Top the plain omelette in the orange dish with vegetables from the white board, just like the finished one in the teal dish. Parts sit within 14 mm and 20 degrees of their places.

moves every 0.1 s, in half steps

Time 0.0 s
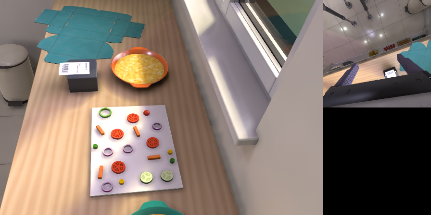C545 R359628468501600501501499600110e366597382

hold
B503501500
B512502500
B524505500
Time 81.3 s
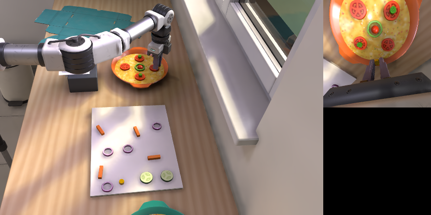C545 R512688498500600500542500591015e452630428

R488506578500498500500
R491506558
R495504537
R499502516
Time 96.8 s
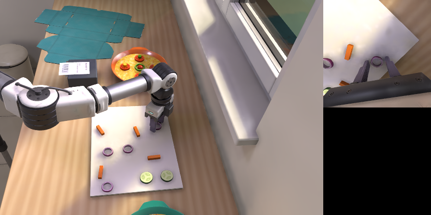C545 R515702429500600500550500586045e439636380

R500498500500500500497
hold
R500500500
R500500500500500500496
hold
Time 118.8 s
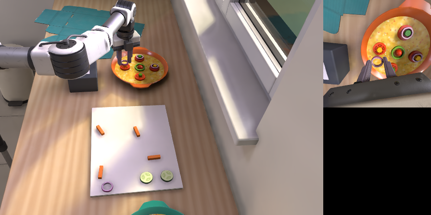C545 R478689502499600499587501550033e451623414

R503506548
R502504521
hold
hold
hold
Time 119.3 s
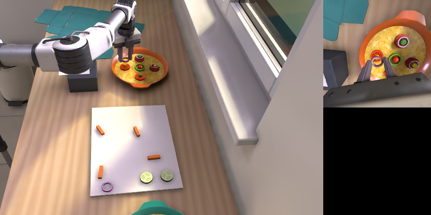C545 R479690506500600500587500550033e451624421

R500512500
R499524501
R497532500
R499530499
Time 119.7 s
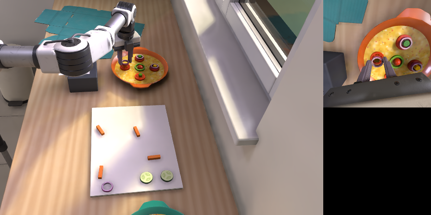C545 R478694507500600500587500550033e452626421

R499524499
R500516500500502500509
hold
hold
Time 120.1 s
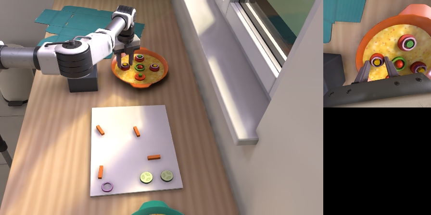C545 R478697507500600500587500549042e452628421

R500500500
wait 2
R500484500
R500468494
R500458463
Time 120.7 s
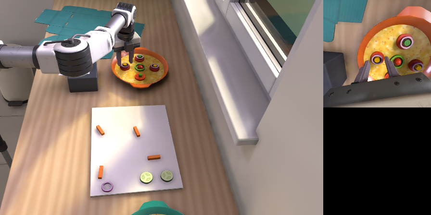C545 R478693506500600500587500549042e452626420

R498460428500500500503
R501470400
R502482390
R500494385
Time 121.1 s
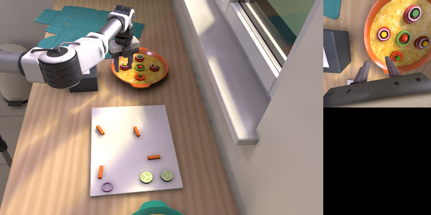C545 R479688485500600500587500549045e448622403

R500500383
R499500384
R500500385
R500500385
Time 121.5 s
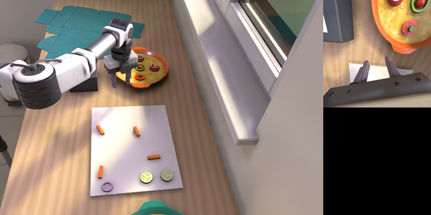C545 R479688462500600500587499549045e439621383

R500502383
R500500383
R499500384
R500500385
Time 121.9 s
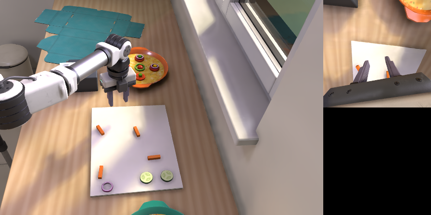C545 R479688438501600500587499549045e427621367

R500500385
R499500384
R499500384
R499500384
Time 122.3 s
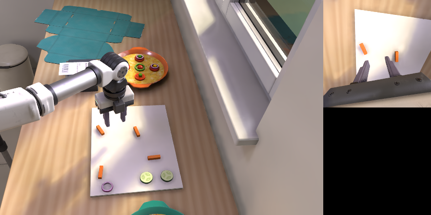C545 R479688415501600500587500549045e414621355

R500500385
R500500385501500501500
R500502385
R499504384
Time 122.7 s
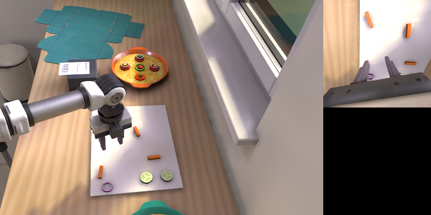C545 R479688391500600501587500549045e402623347

R499506384
R500514388
R501522400
R499526426
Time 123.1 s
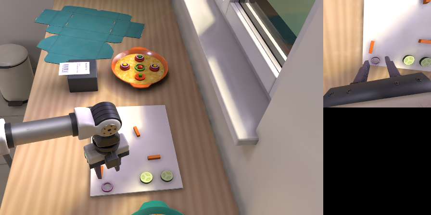C545 R479691369500600501587500549045e394625344

R500524455
R500514480
hold
hold
R501500501
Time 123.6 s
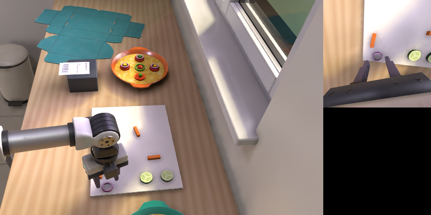C545 R479694365500600500587500549045e392627343

hold
hold
R500514500
R500526500
R500534500
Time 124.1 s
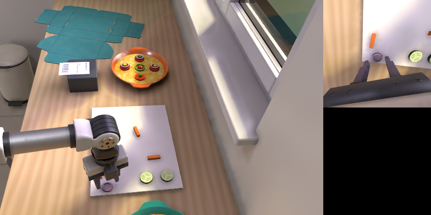C545 R480696366500600500587500549045e392628343

R500532500
R499526501
R500518500
hold
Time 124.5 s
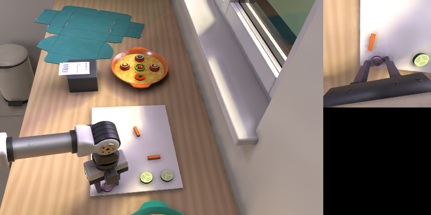C545 R480702366500600500587500549045e393631343

hold
hold
R500500500500500500497
R500500500500500500496
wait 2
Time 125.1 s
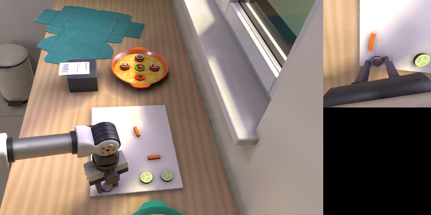C545 R480702366500600500587500549041e393631343

R500500500500500500497
hold
R500500500500500500497
hold
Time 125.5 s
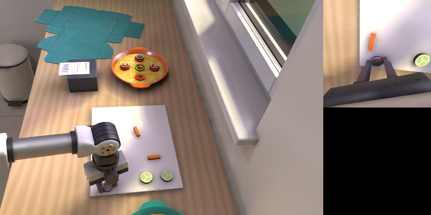C545 R480702366500600500587500549035e393631343

R499500501500500500497
hold
R500500500
hold
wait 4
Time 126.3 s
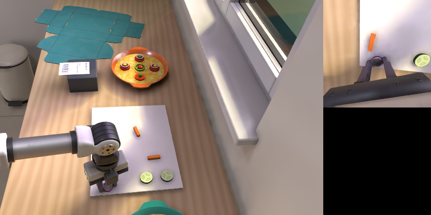C545 R480702366500600500587500549033e393631343

R500486500
R500470503
R503448523
R507438547
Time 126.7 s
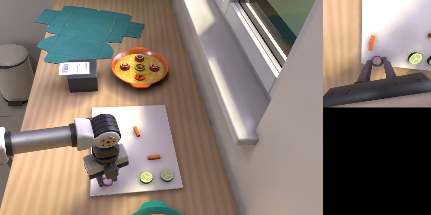C545 R480695369500600500587500549033e393628343

R511446575
R514466592
R514484603
R515492605
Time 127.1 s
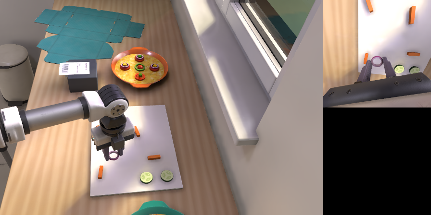C545 R482688387500600500587500549033e400623347

R515496605
R515500605500500500500
R514500606
R514500606
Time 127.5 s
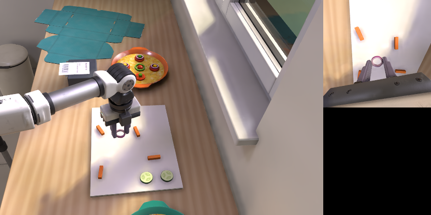C545 R485688409500600500587500549033e411622353

R515500605
R515500605
R515500605
R514500606
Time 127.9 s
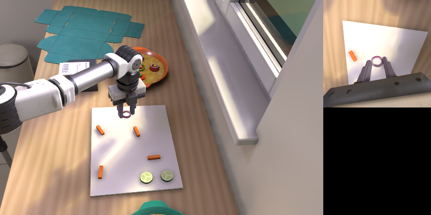C545 R488688430500600500587500549033e424622363

R514500606
R515500605
R515500605
R515500605
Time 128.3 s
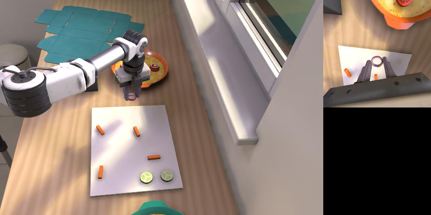C545 R490688452499600500587500549033e436622377

R514500606
R514500606
R514500606
R514500603
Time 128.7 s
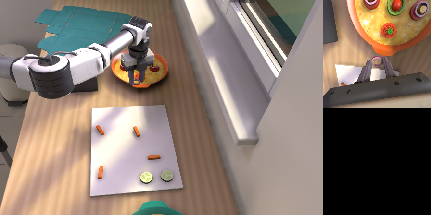C545 R493688473499600500587501549033e445623394

R514502600
R514504595
R509506573
R505506547
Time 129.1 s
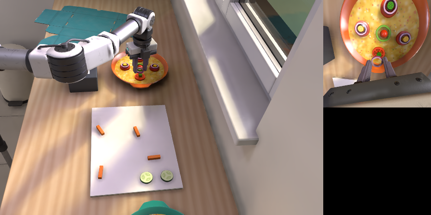C545 R495689490499600500587501549033e450624411

R503504520
R501502507
hold
hold
R501512499
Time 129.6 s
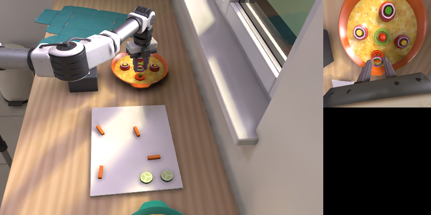C545 R495689492499600500587500549033e451625414

R501526499
R500534500499500499500
R500532500
R500524500
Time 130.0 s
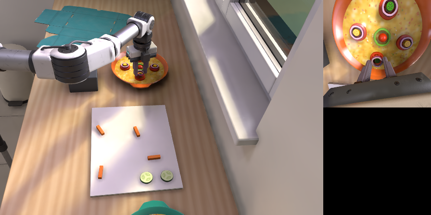C545 R495695492500600500587500549033e451627414

R501518499500500500509
hold
hold
hold
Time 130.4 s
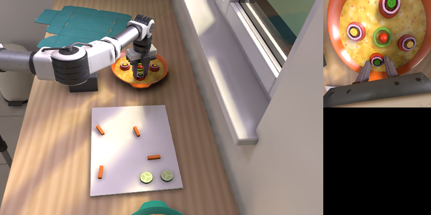C545 R496697492500600500587500549042e451628414

hold
hold
R500484500
R500468494
R500458463500502500500
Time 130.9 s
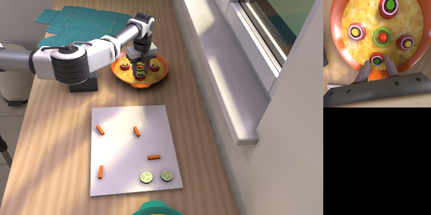C545 R496694492500600500587500549042e451627413

R501460425500504500481
R502470398
R502482387501504501500
R500494383500504503500
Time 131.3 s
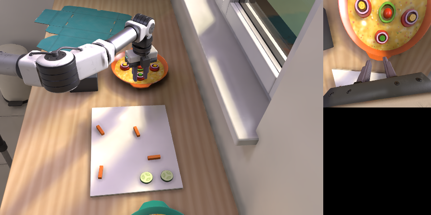C545 R496688473500600500588500547026e446623398

R502500381499506501500
R503500383
R503500383500504500500
R502502381500504500500
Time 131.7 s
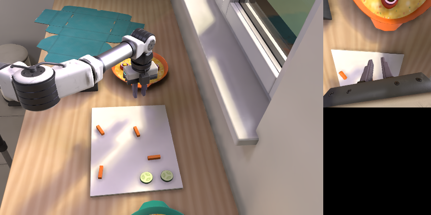C545 R497688449500600500590500544023e438622381

R500506383500506500500
R502516387
R503524397499504501500
R502526424499504501500
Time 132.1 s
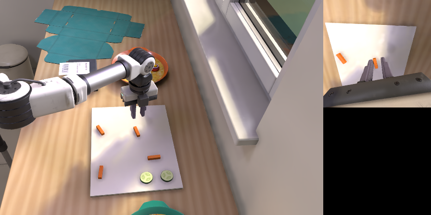C545 R497691426500600500591500541023e429623368

R501524453
R500514480
R501506493
hold
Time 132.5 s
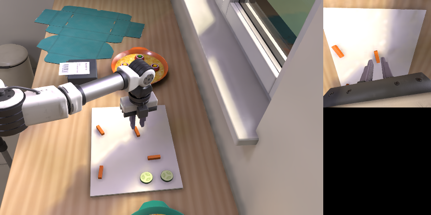C545 R498694420500600500592500540023e426625365

R500500500
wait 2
R499512501
R499526501500500500497
R500534503
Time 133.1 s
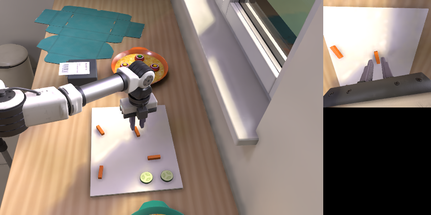C545 R497696420500600500592500540023e427626365

R500532503
R499526501
R500516500
R500506500500500500497
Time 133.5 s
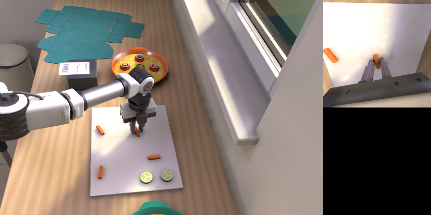C545 R497701421500600500592500540020e427629365

R500502500
R500500500500500500497
R500500500
R500500500500500500497
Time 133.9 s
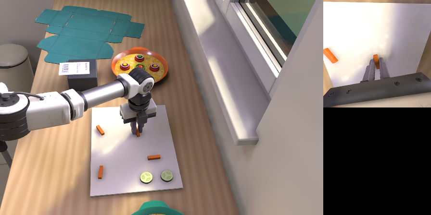C545 R497702421500600500592500540014e427629365

hold
hold
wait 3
R500486500
R499468504500502500500
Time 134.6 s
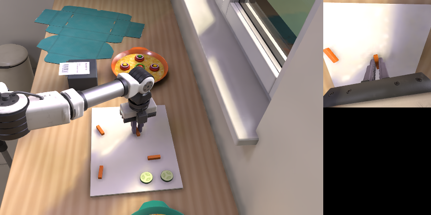C545 R497700421500600500592500540011e427628365

R502446524500514500500
R503438551500524500500
R506448582500532500500
R509466599500534500500
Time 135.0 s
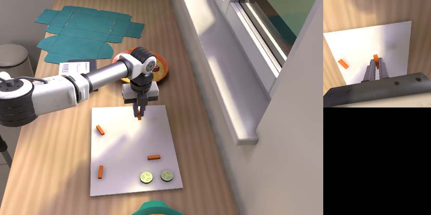C545 R498689432500600500597500523011e430622370

R509484607500534500500
R509494610499534499500
R508498612500534500500
R508500612500534500500
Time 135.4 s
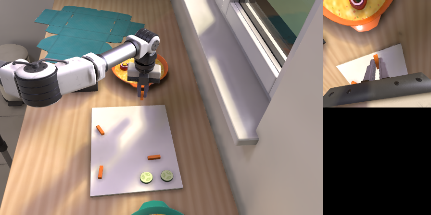C545 R500688455499600500600501499011e440621385

R509500610501534499500
R509500610500534497500
R509498610501534499500
R508498612500534500500
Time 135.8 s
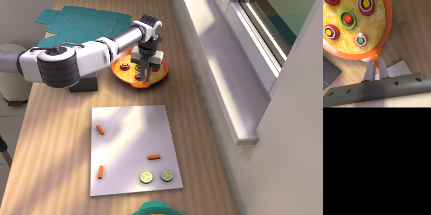C545 R501688477500600500597500475011e447621402

R508500609500534500500
R507500610501534499500
R509500610501534499500
R509500610501534499500
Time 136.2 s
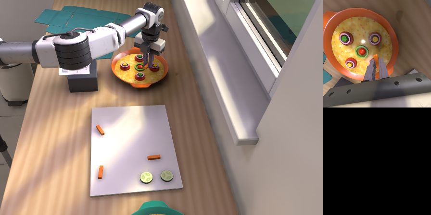C545 R503688500499600500588501452011e451623423

R508502609499532499500
R507504599499530499500
R505506575501522499500
R503506548501516499500
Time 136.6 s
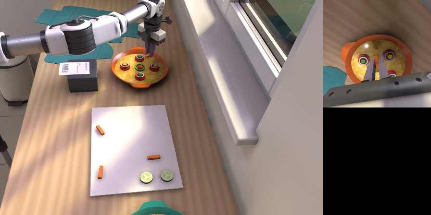C545 R504689518499600500577500437011e450625444

R503504523
hold
hold
hold
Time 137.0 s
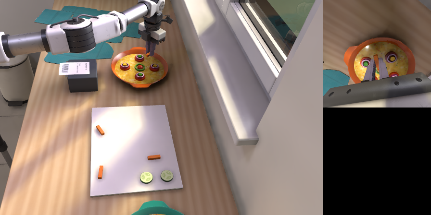C545 R504689520500600500576500435011e450626448

R501516499
R503532500
R503544500
R503542500
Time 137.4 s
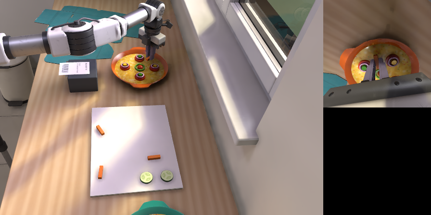C545 R505696520500600500576500435011e450629448

R501532499
R500520500500500500508
R500508500
R500502500
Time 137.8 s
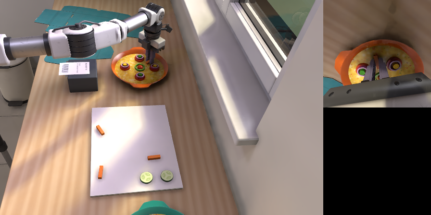C545 R505699519500600500576500435011e450631448

hold
hold
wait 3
R500484500
R497468494500496500500
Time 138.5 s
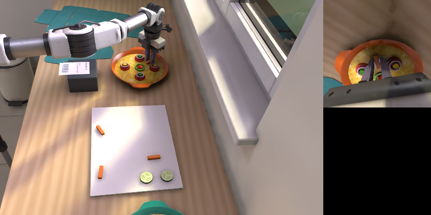C545 R505699519500600500576500435019e450631448

R487452468500484500500
R475450437500470500503
R467460408500462500500
R459478396500460500500
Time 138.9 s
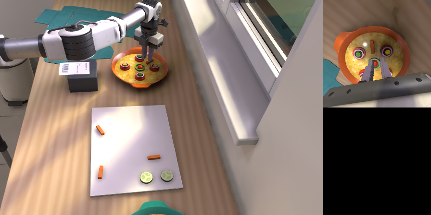C545 R501689509500600500586500450019e451624433

R457492390499460501500
R457498387500460503500
R457502387500458503500
R455502386499458501500
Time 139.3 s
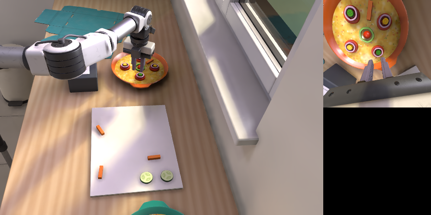C545 R492688486500600500597500476022e449620407

R455502389499458501500
R457502387500458503500
R457502387500458503500
R455502386499460501500
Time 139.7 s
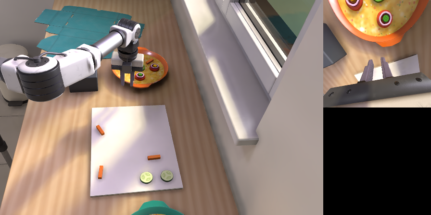C545 R483688463500600500600500505022e440619385

R454500387499460501500e435490403
R455502389500458503500e431490410
R455504389500458503500e424500412
R455508389500460503500e419508417
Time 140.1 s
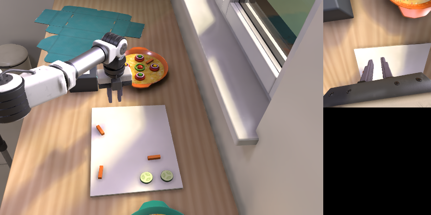C545 R474688441500600500594500534022e425617365

R459514393500462500500
R462522401500464500500
R470526428499472501500
R481522456499480501500
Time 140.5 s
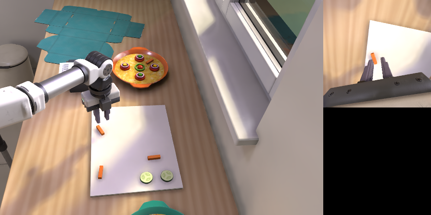C545 R467692421500600500583500556022e410620352

R493514482
hold
hold
R500500500
R500502500
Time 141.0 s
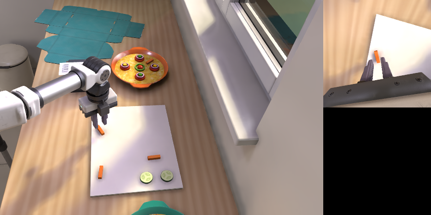C545 R466694419500600500581500559022e408621351

R500514500
R500526500500500500497
R500534500500500500496
R500532500
